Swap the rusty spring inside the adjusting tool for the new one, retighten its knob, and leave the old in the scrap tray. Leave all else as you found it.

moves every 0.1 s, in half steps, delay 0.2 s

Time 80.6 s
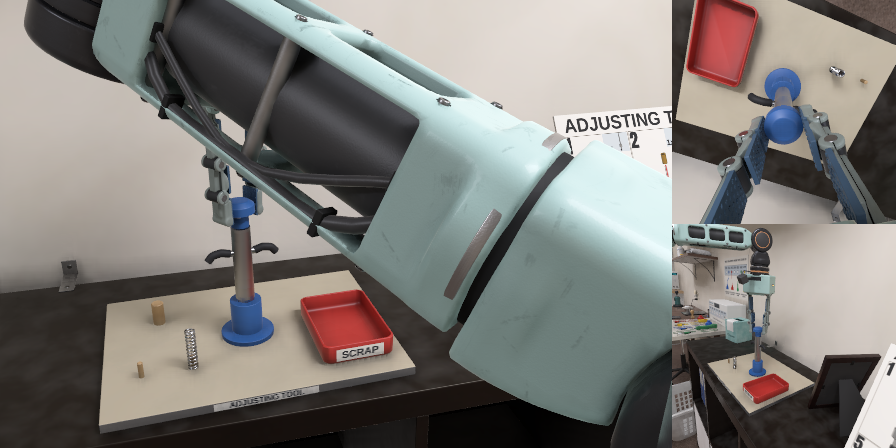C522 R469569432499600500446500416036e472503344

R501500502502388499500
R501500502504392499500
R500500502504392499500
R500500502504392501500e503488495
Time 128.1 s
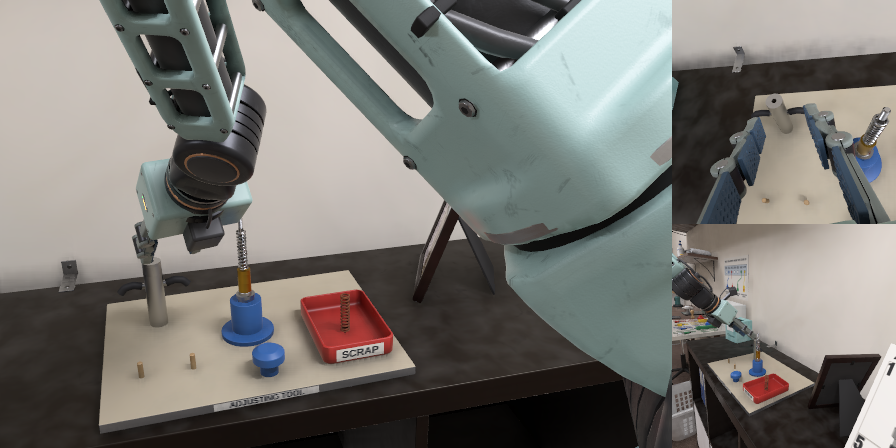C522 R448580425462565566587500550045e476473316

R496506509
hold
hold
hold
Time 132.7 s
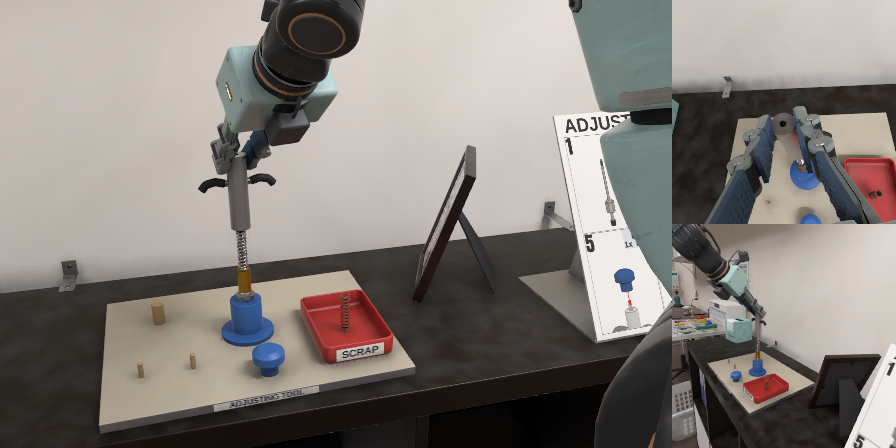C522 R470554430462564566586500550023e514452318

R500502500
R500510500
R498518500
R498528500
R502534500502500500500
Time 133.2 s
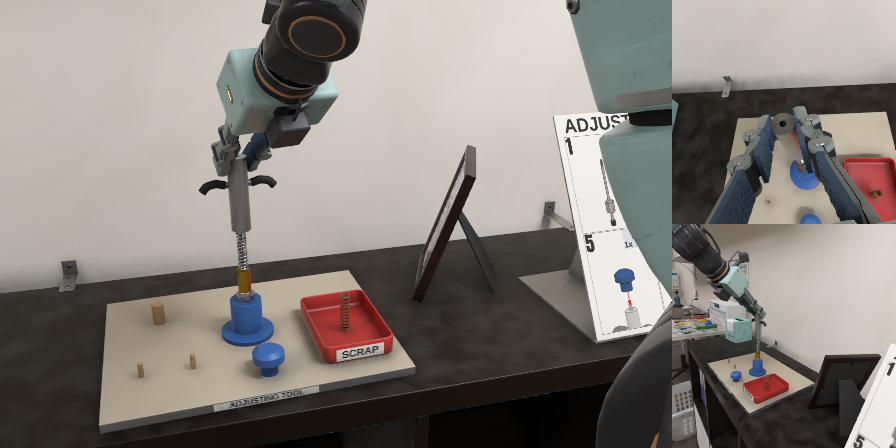C522 R470555430462564566586500550023e513452319

R502538500
R500538500
R500530500
R500520500
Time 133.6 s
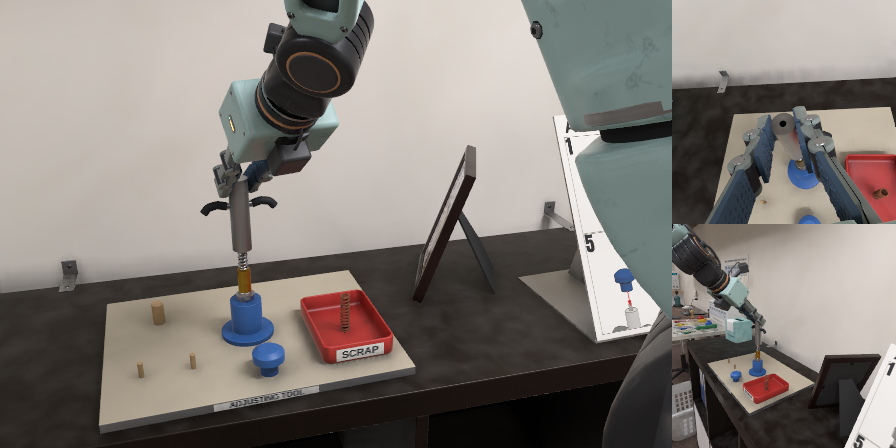C522 R470562430461564567586500550023e506456321

R500510498
hold
hold
R500502500
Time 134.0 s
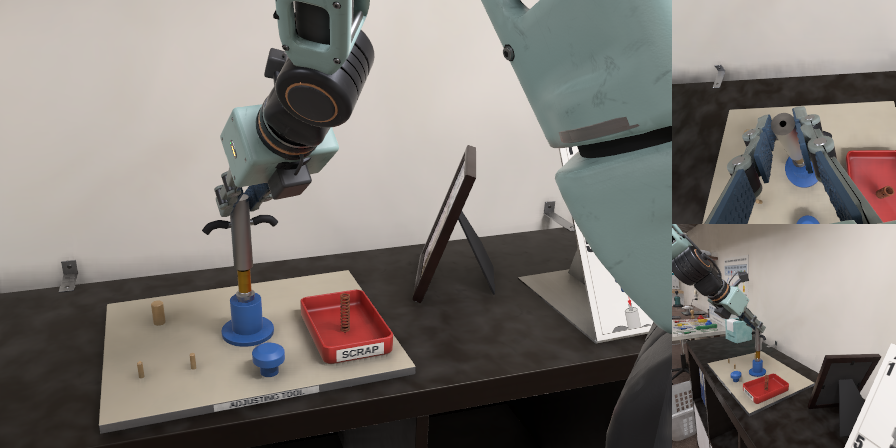C522 R470567430461564567586500550023e502458323

R500506500498500501500
R500510500
R500510500
R500510500
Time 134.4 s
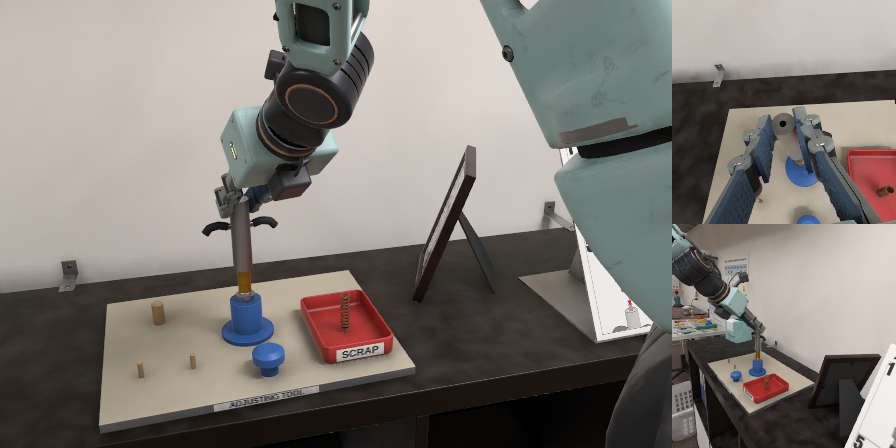C522 R469568430461564566586501550023e502458324

R500510500
R500510500
R500510500
R500512498
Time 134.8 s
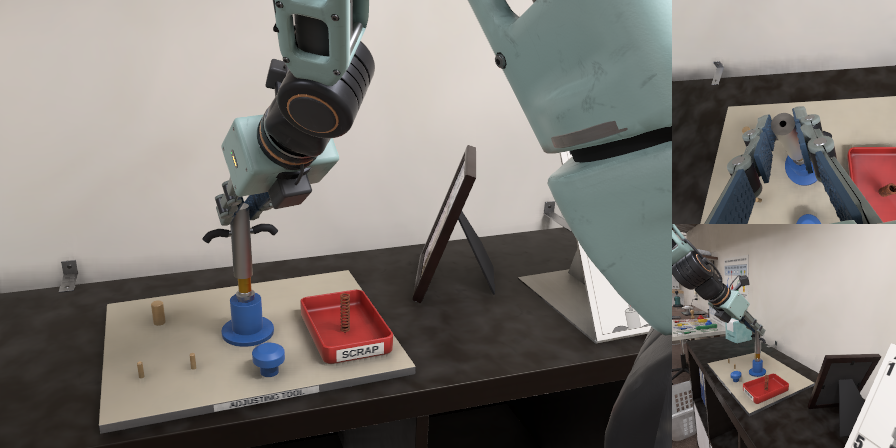C522 R469570430461564566586501550023e500460325

R500512498
R500510500
R500510500
R500510500
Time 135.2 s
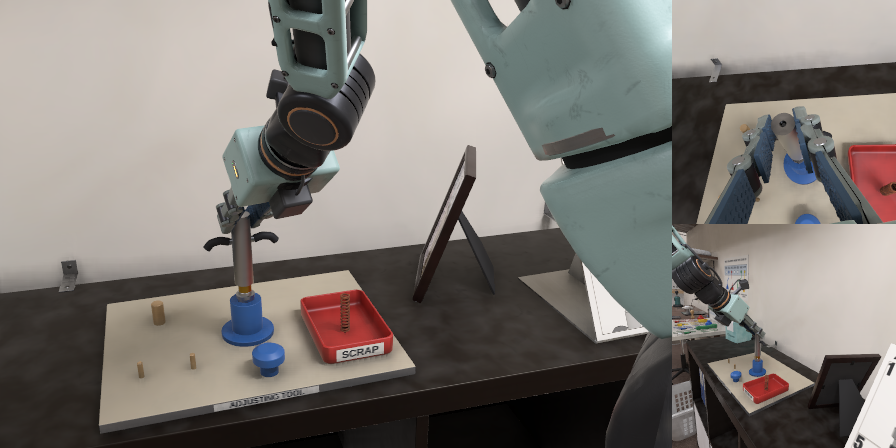C522 R470573430461564566586501550023e498461326

R500510500
R500510500
R500510500
R500508500
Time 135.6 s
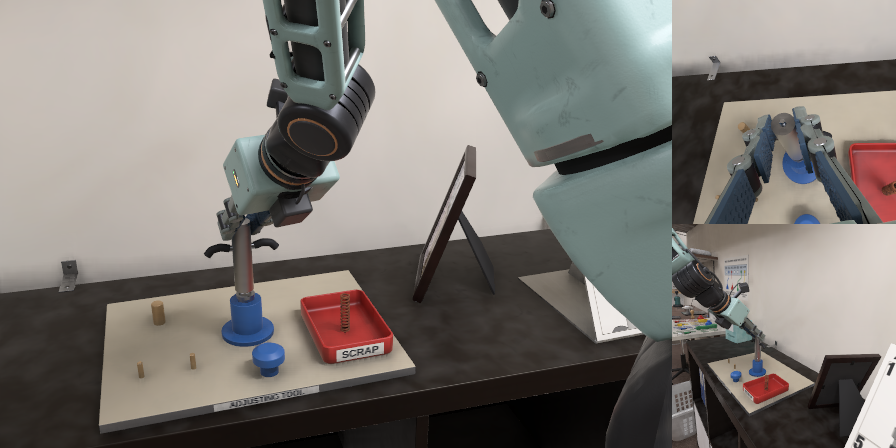C522 R470575430461564566586501550023e497463327

hold
hold
hold
hold
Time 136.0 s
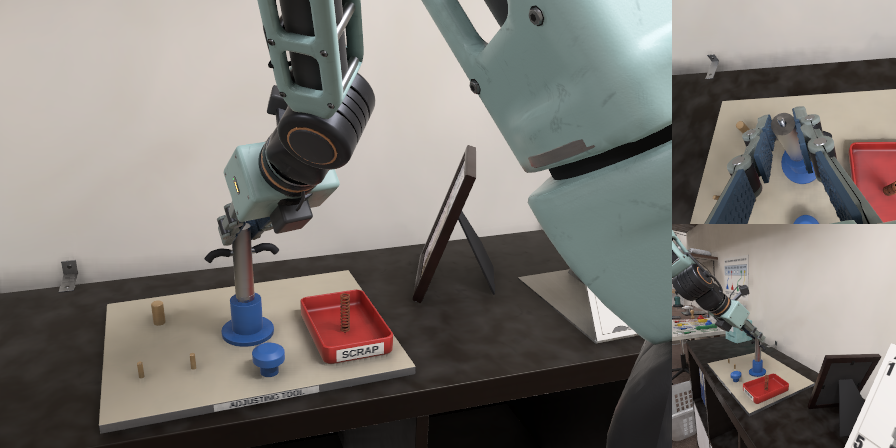C522 R470577430461564566586501550023e495464328

hold
R500502500500500500523
hold
R500502500
hold
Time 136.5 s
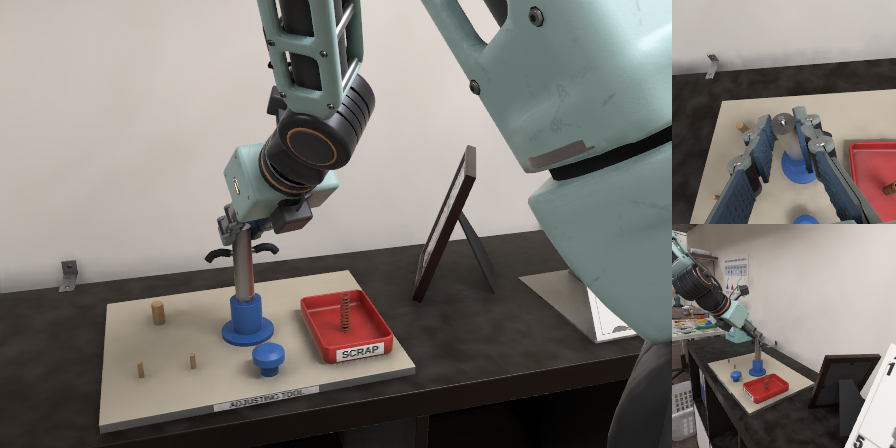C522 R470577430461564566586500550026e495464328

hold
hold
R503496495
R508488485
R514478477
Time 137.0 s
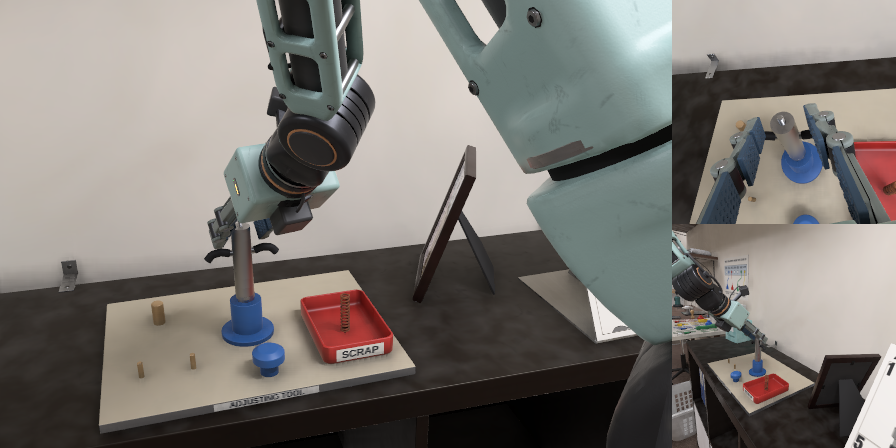C522 R470577430461564566586501550046e495464328

R517472471499500498500
R516478469495498495500
R511488474492494490500
R510500478487492485509
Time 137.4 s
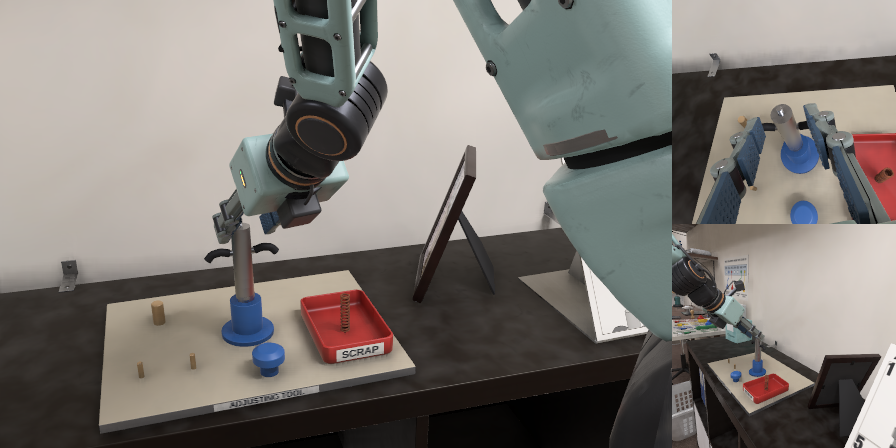C522 R472573426462565566586500550046e500460323

R508510477482490479500
R506510483484490480500
R504508491488492483500
R503506497491492487500e525498514
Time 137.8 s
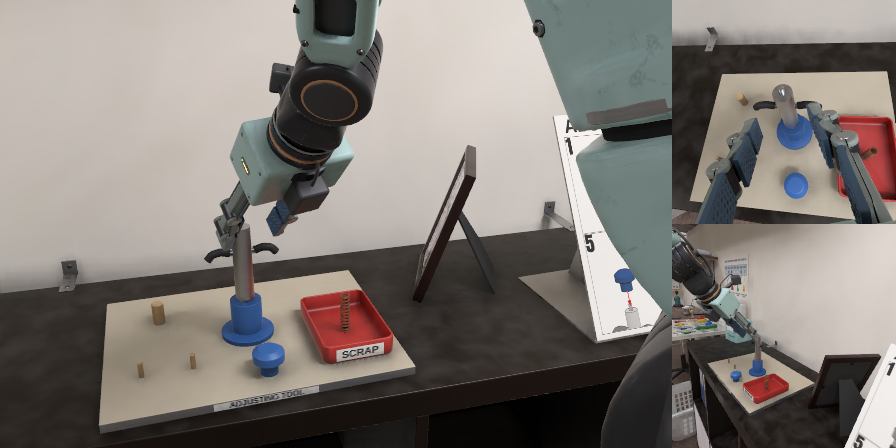C522 R474572420466574558583495555055e509455322

R500506498494494490500
R499508494492494490500e474506496
R500512490487490486500e454512493
R507518489482488481500
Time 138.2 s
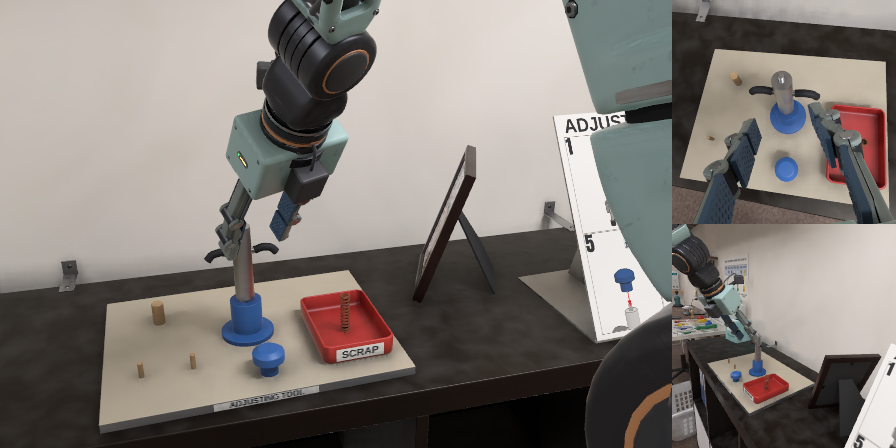C522 R475574419471581551579491560055e514454324

R503520486481484477500
R503520486481480477500
R505522489482478479500
R505522489484476480500
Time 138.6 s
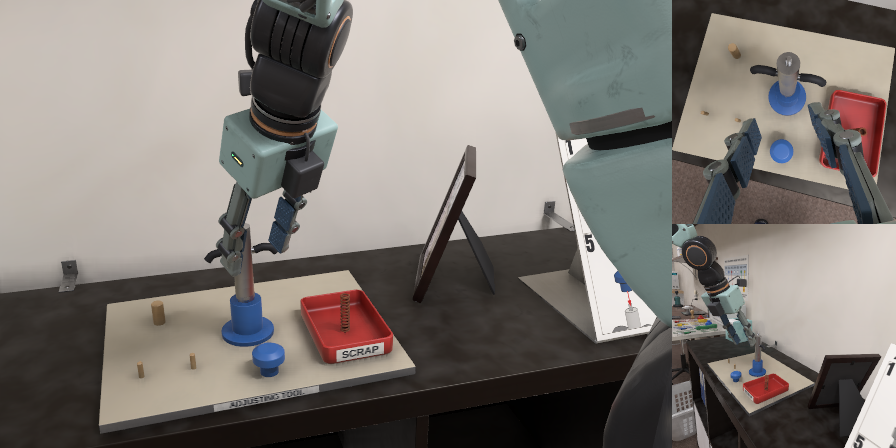C522 R476577417478590538572488568055e503458323

R503524488486474482500
R502524490485472484500
R504524493487472485500
R502524492489470487500
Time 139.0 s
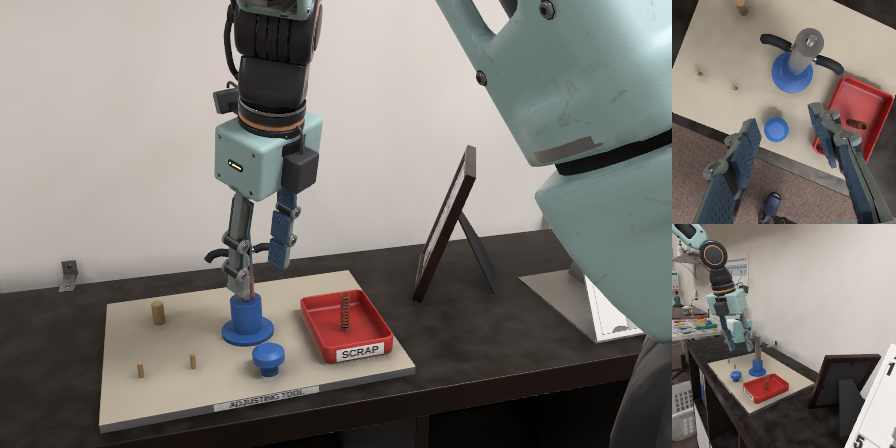C522 R477582414487596524556487582055e496463326

R502524492490470489500
R503524495492470490500e486520517
R502524492492468492500e480524514
R500524492491466494500e482522514
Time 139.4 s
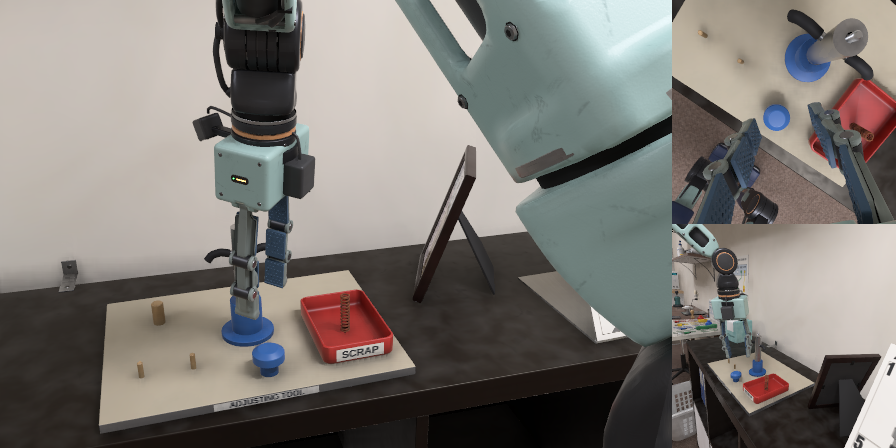C522 R478587412494599512535491593055e493467332

R501524496493466494500e484522517
R501524496493470494500e482522514
R501520496493474494500e487520511
R501516496495478497500e495514511
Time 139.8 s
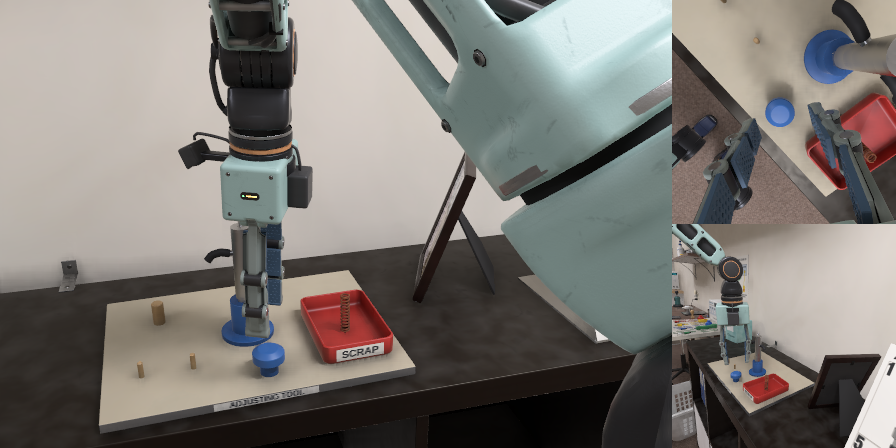C522 R478592411497600505510495599055e489472335

R501512496496482499500
R500508498498488500500
hold
hold
